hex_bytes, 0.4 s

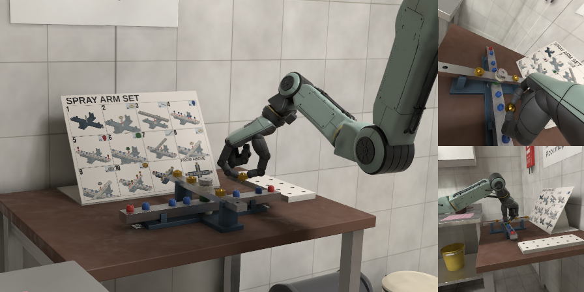R 73 401 1639, 0 100 1, -100 0 10, 9, tips 22 36 128, 24 74 131, 8 54 76, -14 52 67. Base. Camera 487, 1 19 98, 100 -3 0

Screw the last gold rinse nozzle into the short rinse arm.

C3282977080A7FA449FFF800800800800800800800800800800800800800800800
